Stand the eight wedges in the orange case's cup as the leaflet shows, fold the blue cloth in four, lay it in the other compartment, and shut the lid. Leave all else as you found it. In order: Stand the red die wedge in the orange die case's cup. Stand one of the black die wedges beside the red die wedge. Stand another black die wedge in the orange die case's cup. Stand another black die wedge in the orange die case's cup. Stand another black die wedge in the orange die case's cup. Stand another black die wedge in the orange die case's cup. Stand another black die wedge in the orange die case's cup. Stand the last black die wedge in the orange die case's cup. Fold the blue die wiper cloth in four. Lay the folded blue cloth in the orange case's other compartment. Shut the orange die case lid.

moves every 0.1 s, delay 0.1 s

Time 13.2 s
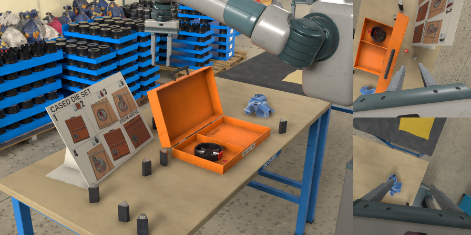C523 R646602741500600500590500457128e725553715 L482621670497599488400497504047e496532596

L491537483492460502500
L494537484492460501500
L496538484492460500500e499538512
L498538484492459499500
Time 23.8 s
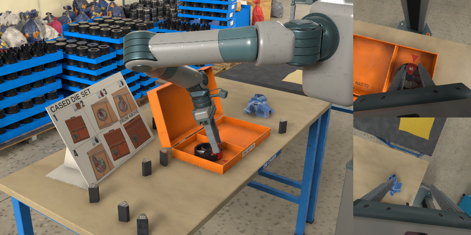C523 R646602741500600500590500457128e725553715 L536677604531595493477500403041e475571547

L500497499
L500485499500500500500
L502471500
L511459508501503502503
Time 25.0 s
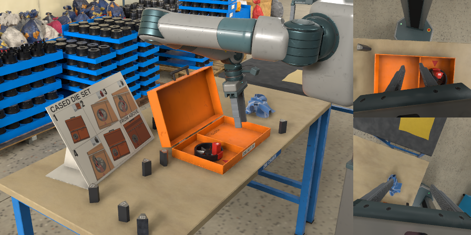C523 R646602742500600500590500457128e725553715 L564661628515598491454499411049e490561596

L564502552506514508500e565505582
L565503552506514507500e570504575
L565504552506514507500e572504567
L565506552506512505500e572506559
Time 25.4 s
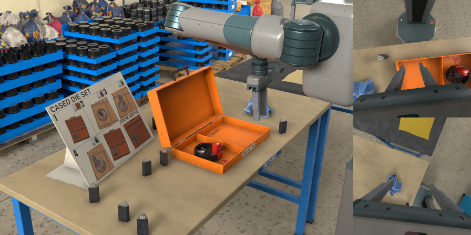C523 R646602741500600500590500457128e725553715 L585663645505600495440499420049e512562622

L562509549505509504500
L548517537
L532522524
L514519511
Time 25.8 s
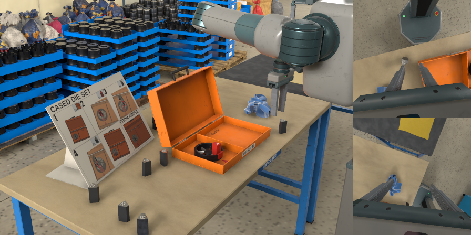C523 R646602741500600500590500457128e724553715 L604666660500600499433499426049e531566636

hold
L501503500
hold
hold
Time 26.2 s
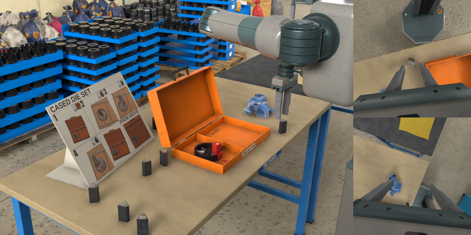C523 R645601741500600500590500457128e724553715 L606670662500600500433500426049e533569636

hold
L501508499
L502516499501501500500
L502520499
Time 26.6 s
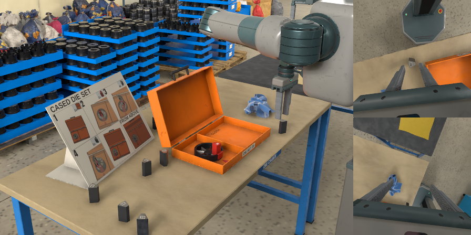C523 R646602741500600500590500457128e724553715 L607671663500600500433500426049e534570636

L501518499
L500512499
L500507498500500500460
L499502499500500500460
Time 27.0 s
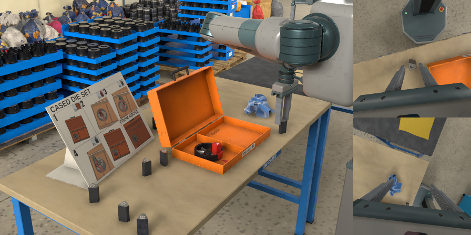C523 R646602741500600500590500457128e724553715 L607677663500600500432500427049e534574636

L499500499500500500462
hold
L499495499
L495474496
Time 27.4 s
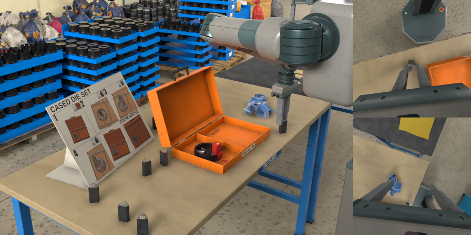C523 R646602741500600500590500457128e724553715 L607678663500600500432500427027e534574636

L488451491500502500500e484463494
L473440479500508500500
L457445467500515500500
L444459458500519500500
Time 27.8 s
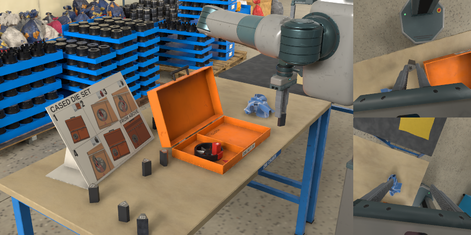C523 R646602741500600500590500457128e725552715 L602664659500600500429500430027e526561632

L436470454500521500500e442469454
L432480452499522500500e442472448
L431487450499522501500
L431491449499522501500
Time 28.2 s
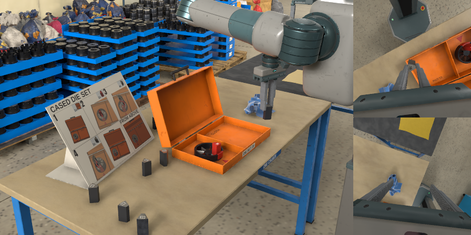C523 R646602741500600500590500457128e725553715 L582655645500600501414501448027e506552616

L431494448499522500500e447485430
L430496448499522500500e450485424
L430497449500521500500e455486418
L430500449500517500500e460489414
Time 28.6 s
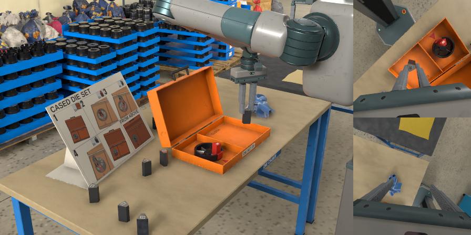C523 R646602741500600500590500457128e725553715 L559653629500600500404501471027e489547591

L434504452500513500500
L449512462e475511432
L467520474e483528453
L485518486
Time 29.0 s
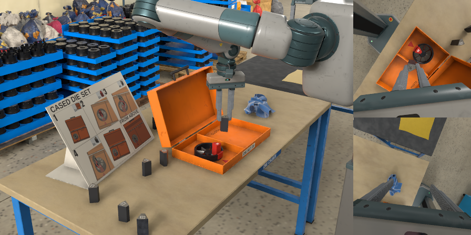C523 R646601741500600500590500457128e725553715 L539655615501600501401501485027e479549567

hold
L498502499500500501500
L500499499
hold
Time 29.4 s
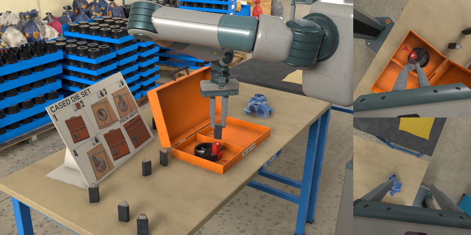C523 R646602741500600500590500457128e725553715 L536659613500600500401500485027e478553564

hold
L500505498
L500511498
L500520498
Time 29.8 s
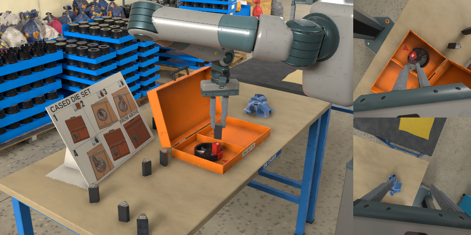C523 R646602741500600500590500457128e725553715 L536660612500600500401500485027e478554565

L500526498
L500528498e498530500
L500527498e499535496
L500523498
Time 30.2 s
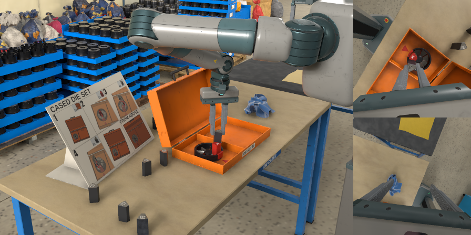C523 R646602741500600500590500457128e725553715 L536668612500600500401500485027e478563565

L500519499
L500514499
L500510499500500500510
hold
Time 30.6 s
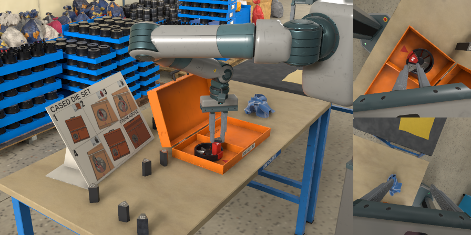C523 R646602741500600500590500457128e725553715 L536675612500600500401500485027e478569565

hold
hold
hold
hold
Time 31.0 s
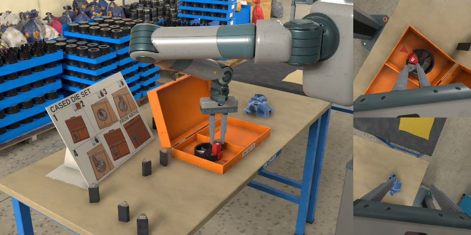C523 R646602741500600500590500457128e725553715 L536675612500600500401500485037e478569565

hold
hold
L501497498
L501488498
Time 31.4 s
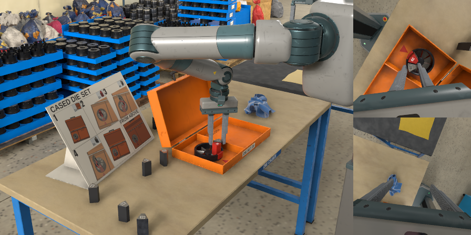C523 R646602741500600500590500457128e725553715 L536676612500600500401500485037e478569565

L498476497500501500503
Re498498501 L488464492500503500500e495470480
L476460483500506500500e493462463
L464467468500510500500e491470437
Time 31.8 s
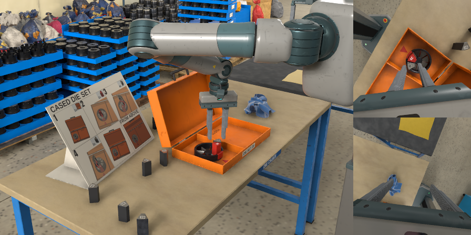C523 R646602741500600500590500457128e725553715 L533666611500600500401500488040e477562559

L456479454500514500503e493488414
L452490443500517500500e499502401
L451496438500518500500e507511395
L451498436500518500500
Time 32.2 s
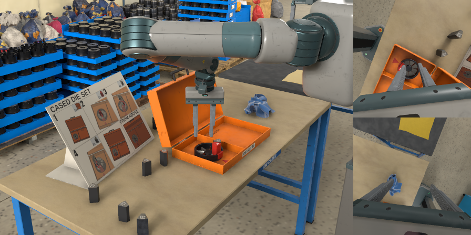C523 R646602741500600500590500457128e725553715 L518661595500600501400500505043e476560529

L453499436500518500504e523513397
L453500435499518501500
L454501435499519501500
L454501434499519501500
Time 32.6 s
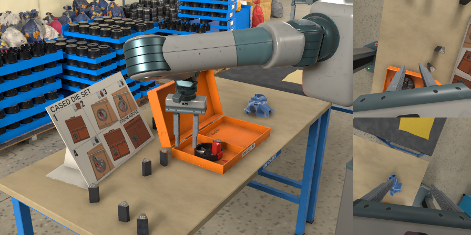C523 R646601741500600500590500457128e725553715 L503661574500600501403500525047e485563496

L454501435500519500503
L454502435500518500500
L455502435500518501500
L455503435499518501500
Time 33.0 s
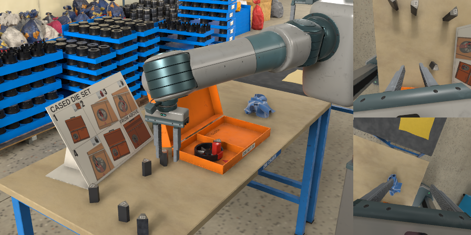C523 R646601741500600500590500457128e725552715 L488662553501600501410500544050e499566473

L455503434499519501500
L455504435499518501500e534508467
L455505435499517501500e530507472
L455506435500512501500e525509479
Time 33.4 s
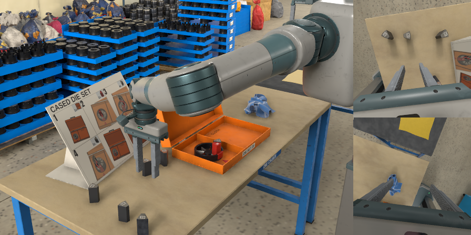C523 R646602741500600500590500457128e724553715 L473663532500600501421500562050e511568461

L458509438
L467516452
L479521469499501501500
L490518484
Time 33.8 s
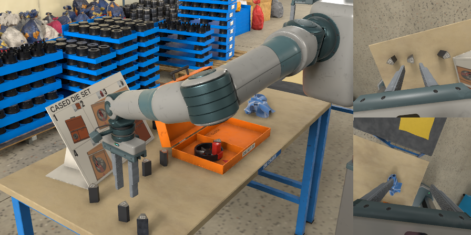C523 R646601741500600500590500457128e724552715 L461668515501600501425500566050e516569457

hold
hold
hold
hold
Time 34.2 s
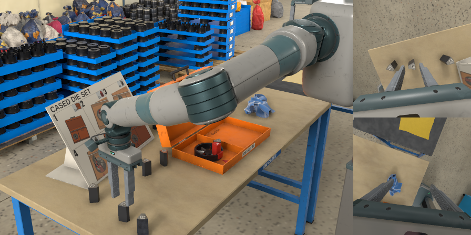C523 R645601741500600500590500457128e724552715 L460671513500600500425500566050e515569457

hold
hold
L501499502
hold
hold
